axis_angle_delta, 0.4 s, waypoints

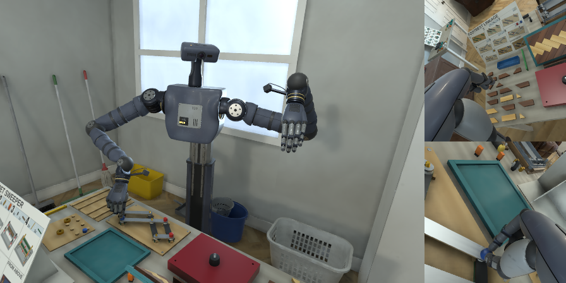R 442 -184 56, 0 0 -100, 98 21 0, 0, tips 15 37 124, 16 55 125, 7 44 69, -10 41 62, -21 40 56. L 408 454 470, 0 0 -100, -100 0 0, 96, tips 15 12 123, 21 -106 124, 4 -106 125, -13 -107 122, -28 -104 102. Base. Camera 1260 415 718, -92 -24 -30, -27 96 6

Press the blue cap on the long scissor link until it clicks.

right position: 0.0 0.0 0.4; rotation: -0.81 0.57 -0.16 0.1; gripper: 1.2; thumb: 0.0 -0.9 0.1; index: -0.2 1.1 0.0; middle: 0.0 0.0 0.4; ring: 0.0 0.0 0.4; little: 0.0 -0.1 0.3
left position: 0.0 0.0 0.0
base: 0.0 0.0 0.0
